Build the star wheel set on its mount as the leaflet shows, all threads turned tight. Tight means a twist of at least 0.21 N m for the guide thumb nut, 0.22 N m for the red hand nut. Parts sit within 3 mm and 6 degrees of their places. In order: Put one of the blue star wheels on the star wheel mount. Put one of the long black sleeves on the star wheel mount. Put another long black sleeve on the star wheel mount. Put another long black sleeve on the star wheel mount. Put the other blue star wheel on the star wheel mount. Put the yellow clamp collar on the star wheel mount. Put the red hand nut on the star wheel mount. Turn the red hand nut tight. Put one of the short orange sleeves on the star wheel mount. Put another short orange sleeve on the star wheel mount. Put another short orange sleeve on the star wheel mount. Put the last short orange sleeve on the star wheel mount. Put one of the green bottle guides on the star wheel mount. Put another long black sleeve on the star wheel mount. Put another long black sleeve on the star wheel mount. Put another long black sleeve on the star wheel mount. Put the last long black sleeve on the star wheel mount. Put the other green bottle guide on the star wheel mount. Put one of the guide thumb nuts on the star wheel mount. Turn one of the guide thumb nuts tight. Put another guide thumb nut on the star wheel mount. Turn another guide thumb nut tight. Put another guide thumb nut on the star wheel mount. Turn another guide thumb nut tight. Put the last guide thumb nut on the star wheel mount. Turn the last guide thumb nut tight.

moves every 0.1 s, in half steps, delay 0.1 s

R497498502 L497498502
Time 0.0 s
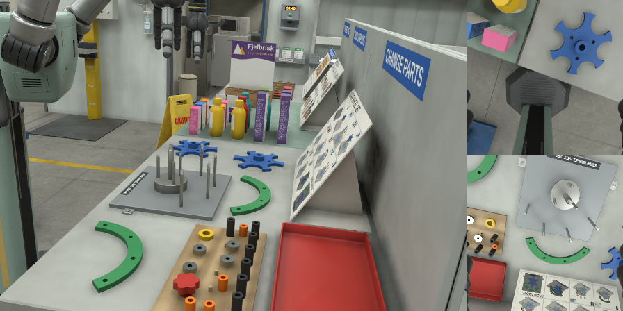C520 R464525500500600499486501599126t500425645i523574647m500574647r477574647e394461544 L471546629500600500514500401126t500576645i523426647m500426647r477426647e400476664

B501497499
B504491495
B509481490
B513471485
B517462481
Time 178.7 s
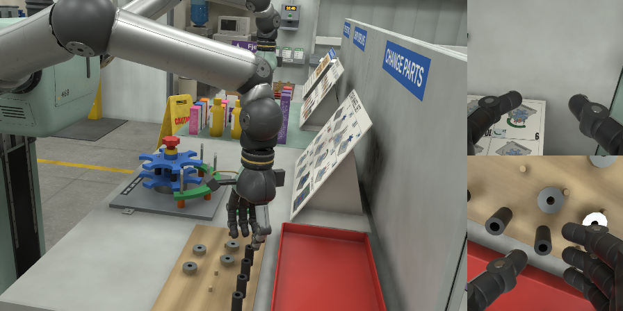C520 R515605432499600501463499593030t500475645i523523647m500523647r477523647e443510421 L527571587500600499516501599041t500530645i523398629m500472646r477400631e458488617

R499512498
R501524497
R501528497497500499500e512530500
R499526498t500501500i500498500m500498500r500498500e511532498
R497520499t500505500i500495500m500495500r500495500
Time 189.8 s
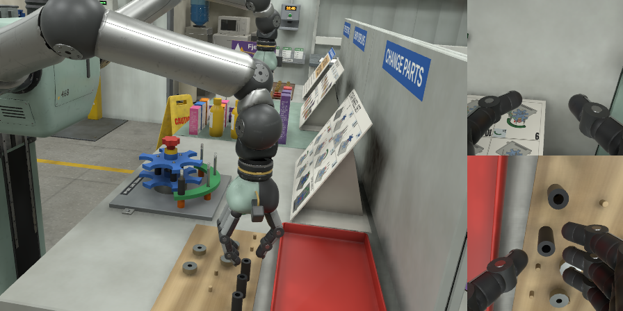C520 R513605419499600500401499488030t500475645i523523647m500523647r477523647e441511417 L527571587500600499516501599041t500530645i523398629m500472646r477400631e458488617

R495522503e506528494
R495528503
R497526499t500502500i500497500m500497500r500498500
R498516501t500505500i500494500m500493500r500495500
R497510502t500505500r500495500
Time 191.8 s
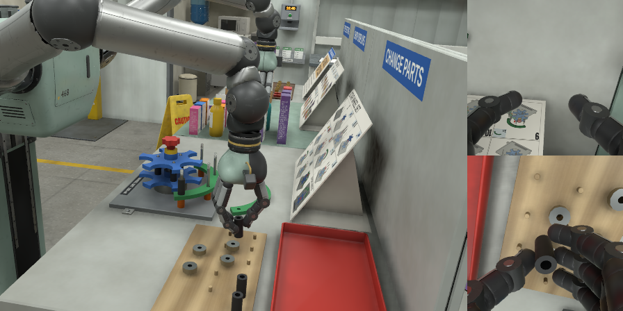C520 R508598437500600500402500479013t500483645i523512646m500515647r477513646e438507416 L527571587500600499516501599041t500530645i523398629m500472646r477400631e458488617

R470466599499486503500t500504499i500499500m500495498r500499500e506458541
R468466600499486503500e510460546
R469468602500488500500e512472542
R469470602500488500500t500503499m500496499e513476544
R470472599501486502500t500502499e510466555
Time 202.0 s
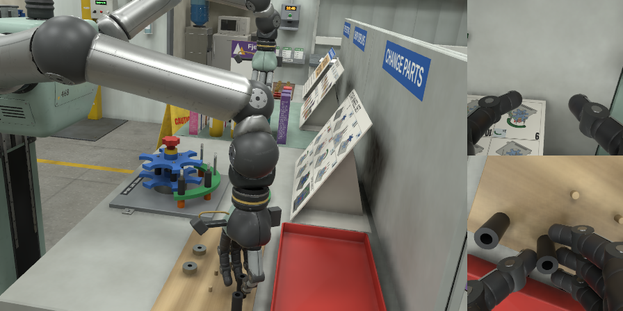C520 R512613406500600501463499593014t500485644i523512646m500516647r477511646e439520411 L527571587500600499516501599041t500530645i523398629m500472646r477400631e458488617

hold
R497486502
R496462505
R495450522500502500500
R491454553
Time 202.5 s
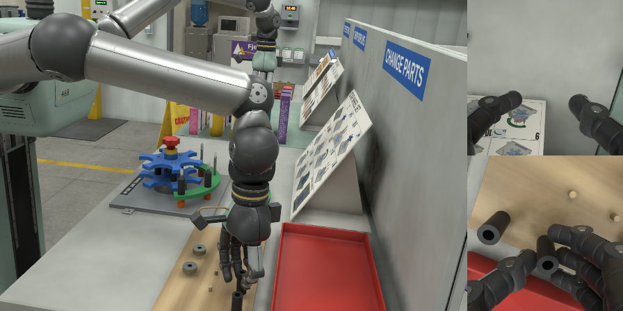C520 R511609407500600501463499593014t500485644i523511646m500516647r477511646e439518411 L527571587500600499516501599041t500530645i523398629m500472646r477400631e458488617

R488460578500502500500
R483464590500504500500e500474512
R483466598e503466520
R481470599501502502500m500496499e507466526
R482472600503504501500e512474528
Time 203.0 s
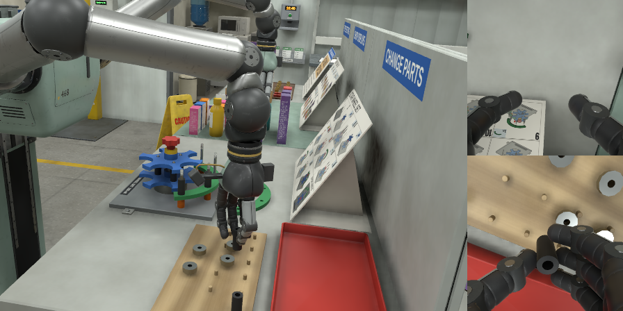C520 R508599427500600500465500594014t500485644i523511646m500516647r477511646e437510413 L527571587500600499516501599041t500530645i523398629m500472646r477400631e458488617

R482472600503504501500e513474532
R483474598e514470538
R482476600501502502500e517476539
R482474600503504501500e520482539
R483476598503504501500e517474546
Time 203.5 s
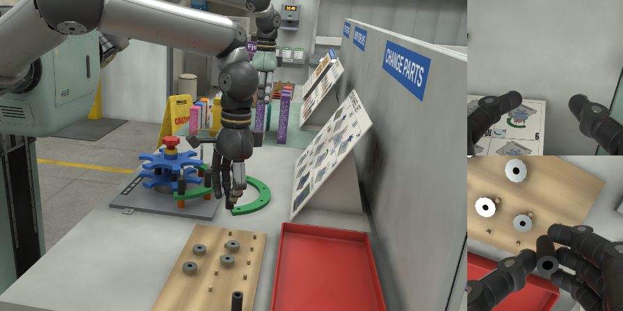C520 R504592454499600501468499595014t500485644i523511646m500516647r477511646e439502421 L527571587500600499516501599041t500530645i523398629m500472646r477400631e458488617

R483478598503504501500e518474552
R482478600
R482480600502502499500
R482480600502504499500e522490557
R482482600e516478568
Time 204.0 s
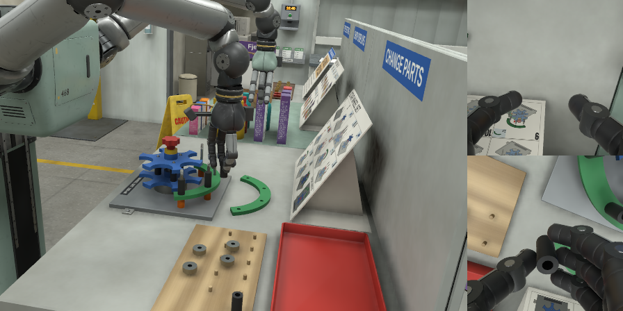C520 R500586482499600502471498596014t500485644i523511646m500516647r477511646e444496433 L527571587500600499516501599041t500530645i523398629m500472646r477400631e458488617

R482482600501502502500e514480571
R482484596503504501500e515490566
R485488589
R486492577
R487496567501502502500
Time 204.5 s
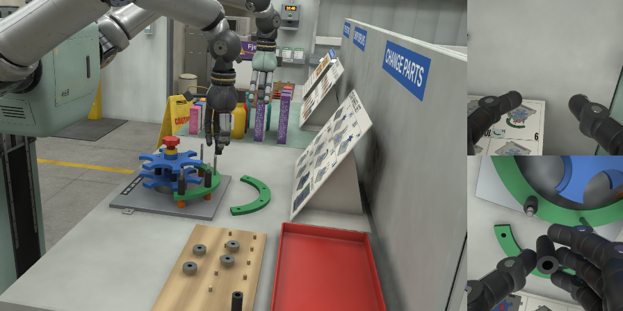C520 R496582509499600503474497596014t500485644i523511646m500516647r477511646e447492451 L527571587500600498516502599041t500530645i523398629m500472646r477400631e458488617

R488504552
R492514533502502499500
R495516515
R497508502
hold
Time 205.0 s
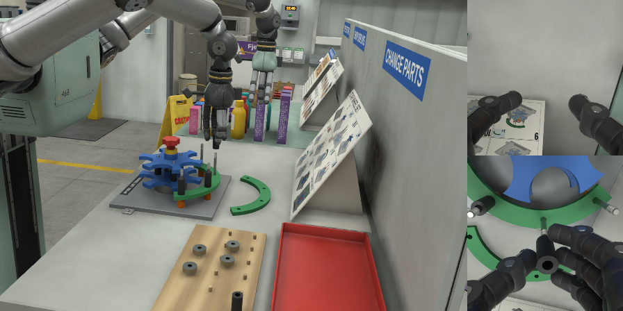C520 R494584521498600504475496597014t500485644i523511646m500516647r477511646e450494459 L527571587500600498516502599041t500530645i523398629m500472646r477400631e458488617

hold
hold
hold
hold
R498498497
R497498495
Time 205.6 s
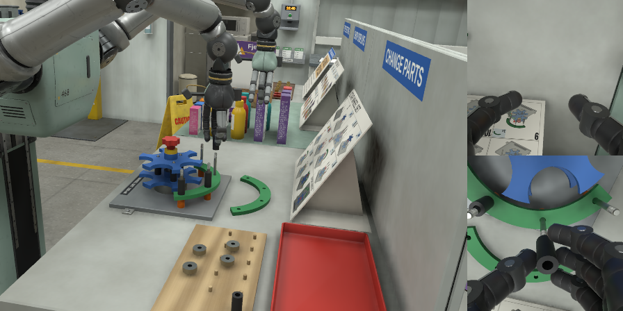C520 R494585521498600504475496597014t500485644i523511646m500516647r477511646e450495459 L527571587500600498516502599041t500530645i523398629m500472646r477400631e458488617

hold
hold
hold
R499504498503500501500
R499510498504500502500
R498510497504500502500
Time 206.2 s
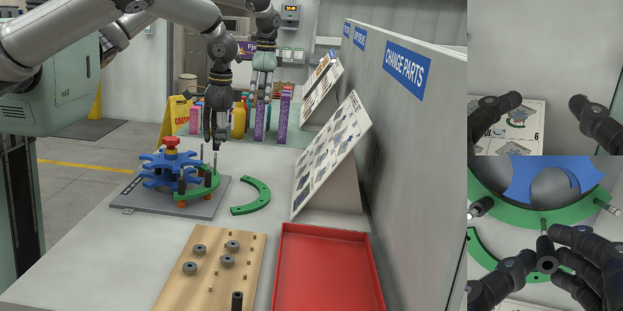C520 R494586521498600505475495597014t500485644i523511646m500516647r477511646e450495458 L527571587500600498516502599041t500530645i523398629m500472646r477400631e458488617

R498506497
R496506498
R497506499
R497508499
R497508499
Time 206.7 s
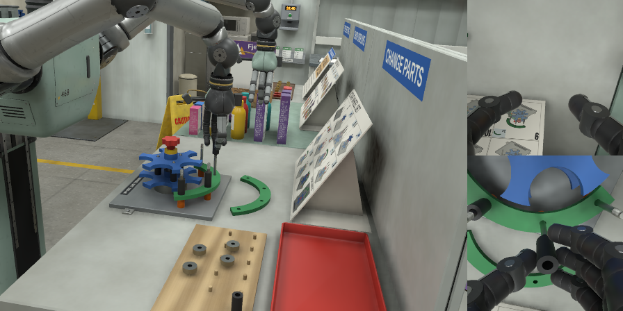C520 R494588521497600506475493597014t500485644i523511646m500516647r477511646e451497457 L527571587500600498516502599041t500530645i523398629m500472646r477400631e458488617

R496504498
hold
hold
hold
R499508498i500499500m500495498r500499500
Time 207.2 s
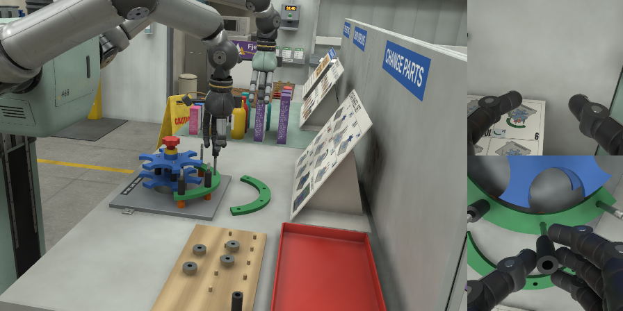C520 R494589521497600506475493597014t500485644i523511646m500516647r477511646e452498457 L527571587500600498516502599041t500530645i523398629m500472646r477400631e458488617

R499520498
R498532497t500503500
R496540498
R496546498
R499544498t500502500m500496499e511522507
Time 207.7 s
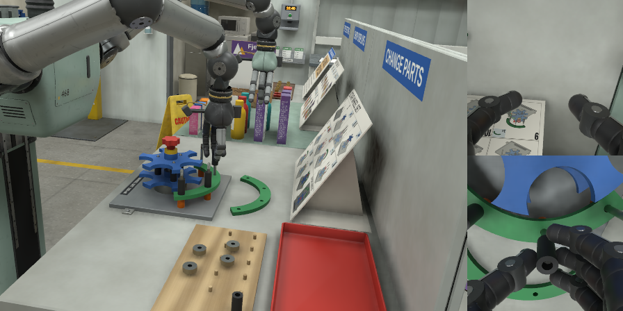C520 R494597521497600506475493597013t500485645i523511646m500516647r477510646e454501457 L527571587500600498516502599041t500530645i523398629m500472646r477400631e458488617

R499532498t500501500i500501500
R496518498m500497499r500501500
Rt500500499i500501500m500499500r500501500
Rt500500499m500500499
Rt500499500m500501500
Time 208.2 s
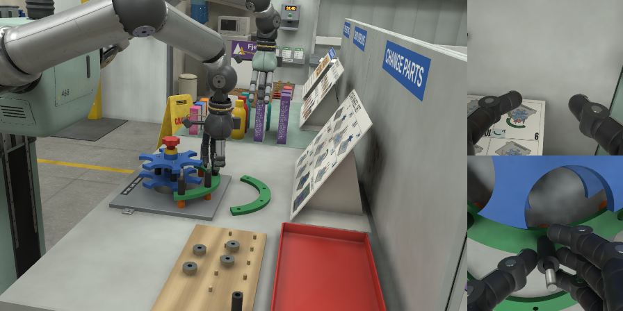C520 R494603521497600506475493597015t500485644i523511646m500517647r477511646e455505457 L527571587500600498516502599041t500530645i523398629m500472646r477400631e458488617

Rt500499500i500501500r500501500
Rt500498500m500501500r500502500
Rt500496500i500503500m500503500r500504500
Rt500494500i500508500m500506499r500508500
Rm500504500r500507501
Ri500506501m500502500r500506501
Rm500499500
hold
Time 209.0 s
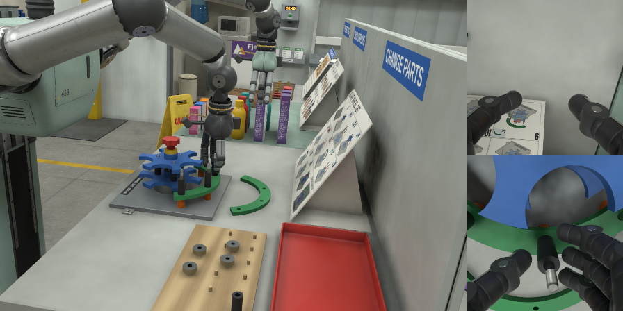C520 R494603521497600506475493597026t500479645i523519646m500523647r477519646e455505457 L527571587500600498516502599041t500530645i523398629m500472646r477400631e458488617

Ri500501500
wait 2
R497470499
R498440497t500497500i500502500m500501500r500502500
R499430479
R502438458r500502500
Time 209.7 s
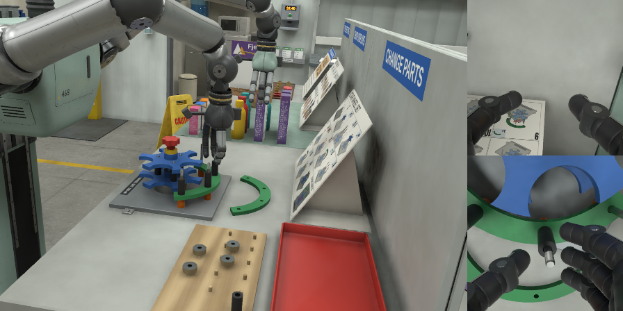C520 R494595520497600506475493597027t500477645i523522647m500522646r477521647e454502457 L527571587500600498516502599041t500530645i523398629m500472646r477400631e458488617

R507460428m500501500
R509486405498500501500e478486445
R512500394497500499500
R510502395
R509504393
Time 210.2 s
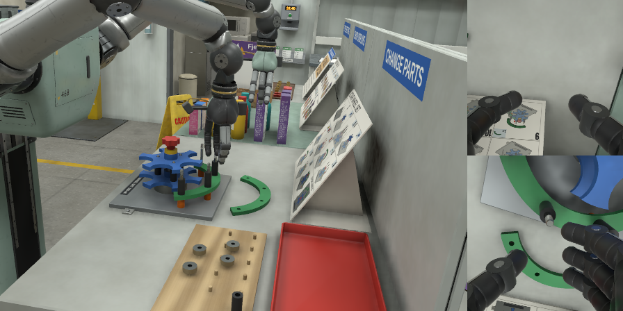C520 R497589498498600505475494597030t500475645i523523647m500523647r477523647e448496444 L527571587500600498516502599041t500530645i523398629m500472646r477400631e458488617

R509506393
R509508393497500499500e478502453
R508508396e477500460
R510508395497500499500e478504462
R510510395e482510464
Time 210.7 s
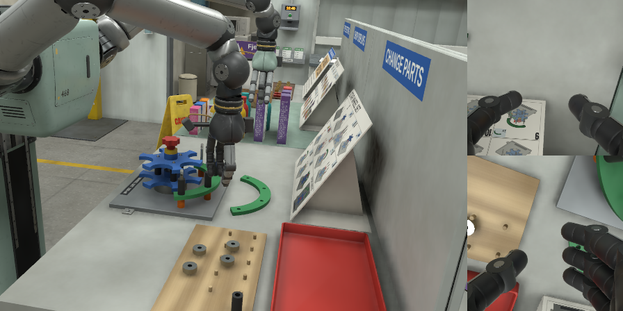C520 R500591469498600504475495597030t500475645i523523647m500523647r477523647e441497428 L527571587500600498516502599041t500530645i523398629m500472646r477400631e458488617

R510510395497500499500e484510467
R511512397e485510472
R509512398e489520471
R510512395497500499500e492530468
R510514395
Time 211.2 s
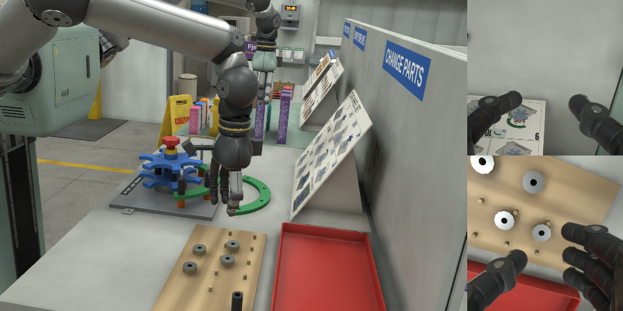C520 R504594441498600503475496597030t500475645i523523647m500523647r477523647e435500418 L527571587500600498516502599041t500530645i523398629m500472646r477400631e458488617

R511516397497500499500
R510516399
R509516398498500497500e506532487
R509516405e508534490
R507518413497500499500
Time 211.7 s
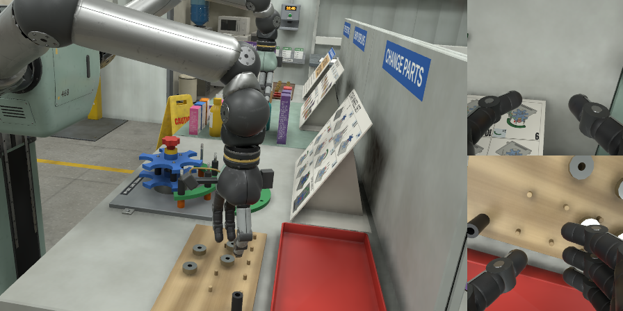C520 R507599412499600502475498597030t500475645i523523647m500523647r477523647e434507412 L527571587500600498516502599041t500530645i523398629m500472646r477400631e458488617

R506516426
R506516437497500499500e519534504
R505518455
R500518467
R500510486
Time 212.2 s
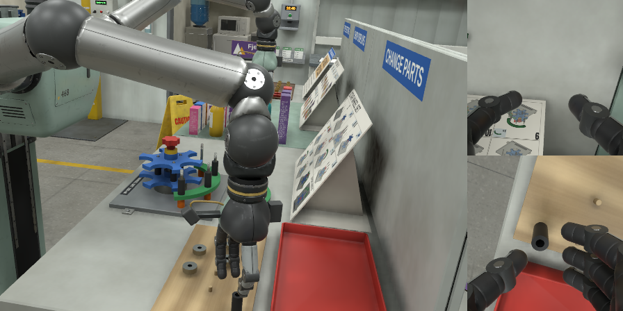C520 R510604395499600501475499597030t500475645i523523647m500523647r477523647e437514412 L527571587500600499516501599041t500530645i523398629m500472646r477400631e458488617

R498502497
hold
hold
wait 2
R498498504
hold
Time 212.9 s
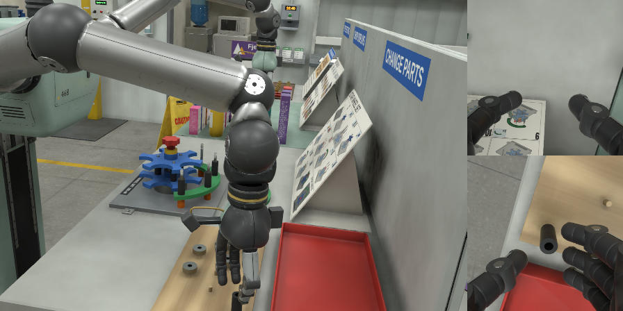C520 R510605393500600501475499597030t500475645i523523647m500523647r477523647e438516412 L527571587500600499516501599041t500530645i523398629m500472646r477400631e458488617

hold
hold
R496510505
R496522505
R496528505
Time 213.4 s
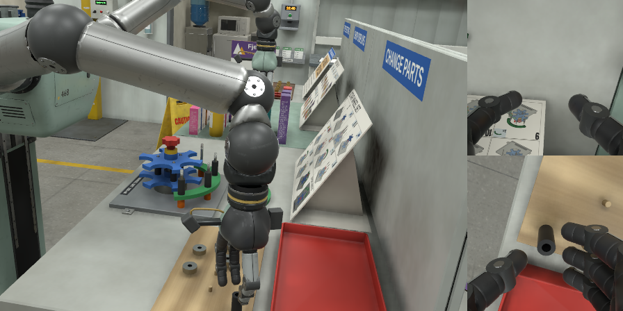C520 R510607394499600501475499597030t500475645i523523647m500523647r477523647e438516412 L527571587500600499516501599041t500530645i523398629m500472646r477400631e458488617

R497524502t500501500i500498500m500498500r500498500
R496518500t500504500i500495500m500495500r500495500
R498510501499500498500i500495500
R497504502t500504500i500495500m500495500r500495500
R497502502t500504500i500495500m500495500r500495500
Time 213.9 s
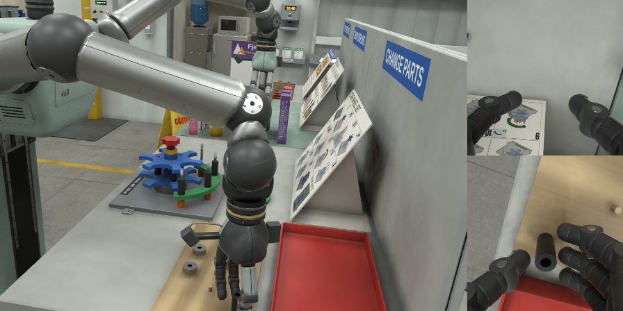C520 R510612394500600501475499597023t500478645i523518647m500519647r477519647e438519410 L527571587500600499516501599041t500530645i523398629m500472646r477400631e458488617

Rt500504500m500496500
R498498501t500504500
Rt500501500
Rt500503499i500497499m500497499r500497499
R497494502
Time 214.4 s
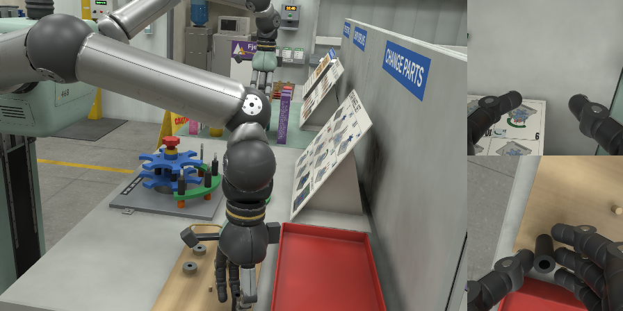C520 R510613394500600501475499597015t500482645i523514647m500515647r477514647e438519410 L527571587500600499516501599041t500530645i523398629m500472646r477400631e458488617

R496472505t500503499
R495450510
R492442536i500499500
R486446568
R481456587
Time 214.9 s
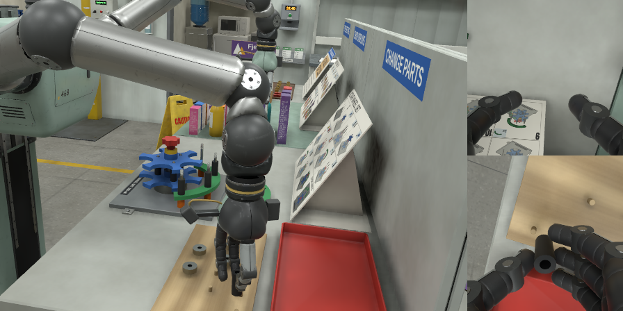C520 R509603400500600500475500597014t500483644i523512646m500515647r477512646e436514410 L527571586500600499516501599041t500530645i523398629m500472646r477400631e458488617

R480462600
R480468604m500497499
R480470604
R480474604e507472522
R478476605e511468529
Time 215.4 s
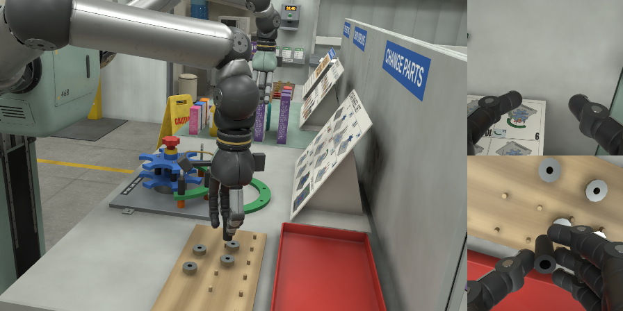C520 R504594427500600500475500597014t500483644i523511646m500515647r477512646e432508409 L527571587500600499516501599041t500530645i523398629m500472646r477400631e458488617

R478476608e515476531
R479478607e517476534
R480482604e519470542
R479482607e520474544
R478482605e525486544
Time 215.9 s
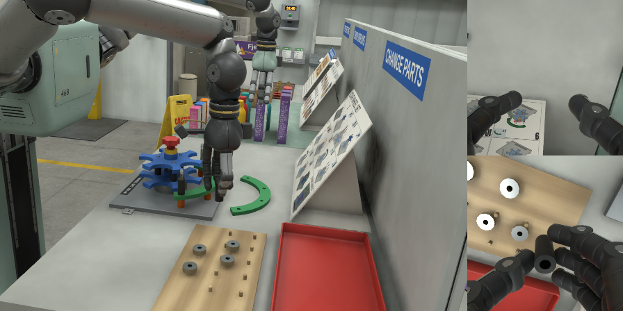C520 R498589456500600500475500597014t500483644i523511646m500515647r477512646e435499418 L527571587500600499516501599041t500530645i523398629m500472646r477400631e458488617

R478482605e525486548
R480484604e523476559
R479486607e521474564
R479486607e523484563
R478486605e526494564
